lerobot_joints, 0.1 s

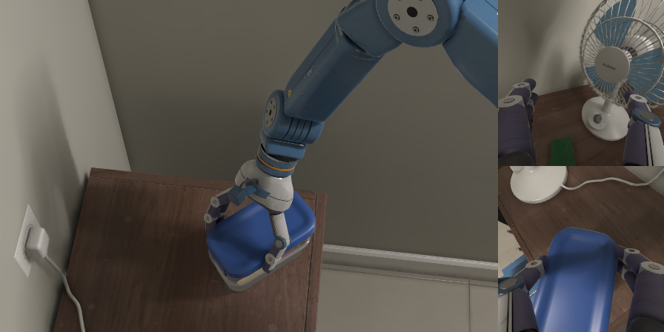R joints 117 32 96 -129 28 138, 550 -274 104, 25 51 -82, 82 -56 -9, 92, tips 0 -56 146, 12 53 147, -12 55 146. L joints 128 58 136 -54 58 53, 518 233 254, 89 -39 -24, -40 -92 -1, 126, tips 0 75 145, 12 -74 147, -12 -74 147. Torso joints 830. Camera 491 224 1304, 5 -47 -88, -99 -11 1
{"right_j1.pos": 117.3, "right_j2.pos": 32.2, "right_j3.pos": 96.2, "right_j4.pos": -128.8, "right_j5.pos": 27.8, "right_j6.pos": 138.4, "right_grip.pos": 73, "right_thumb_x.pos": 0.0, "right_thumb_y.pos": -55.7, "right_thumb_z.pos": 145.8, "right_index_x.pos": 11.5, "right_index_y.pos": 53.0, "right_index_z.pos": 146.7, "right_middle_x.pos": -11.5, "right_middle_y.pos": 54.7, "right_middle_z.pos": 146.4, "left_j1.pos": 128.3, "left_j2.pos": 57.9, "left_j3.pos": 135.7, "left_j4.pos": -53.9, "left_j5.pos": 58.2, "left_j6.pos": 52.7, "left_grip.pos": 100, "left_thumb_x.pos": 0.0, "left_thumb_y.pos": 75.1, "left_thumb_z.pos": 145.4, "left_index_x.pos": 11.5, "left_index_y.pos": -74.1, "left_index_z.pos": 146.5, "left_middle_x.pos": -11.5, "left_middle_y.pos": -74.1, "left_middle_z.pos": 146.5, "t1.pos": 830.1}

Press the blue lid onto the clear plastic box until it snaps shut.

{"right_j1.pos": 116.4, "right_j2.pos": 31.6, "right_j3.pos": 95.6, "right_j4.pos": -128.2, "right_j5.pos": 28.4, "right_j6.pos": 137.6, "right_grip.pos": 61, "right_thumb_x.pos": 0.0, "right_thumb_y.pos": -29.9, "right_thumb_z.pos": 145.2, "right_index_x.pos": 11.5, "right_index_y.pos": 28.7, "right_index_z.pos": 145.8, "right_middle_x.pos": -11.5, "right_middle_y.pos": 29.1, "right_middle_z.pos": 145.4, "left_j1.pos": 128.3, "left_j2.pos": 58.2, "left_j3.pos": 135.7, "left_j4.pos": -54.0, "left_j5.pos": 58.1, "left_j6.pos": 52.6, "left_grip.pos": 100, "left_thumb_x.pos": 0.0, "left_thumb_y.pos": 75.1, "left_thumb_z.pos": 145.4, "left_index_x.pos": 11.5, "left_index_y.pos": -74.1, "left_index_z.pos": 146.5, "left_middle_x.pos": -11.5, "left_middle_y.pos": -74.1, "left_middle_z.pos": 146.5, "t1.pos": 830.2}
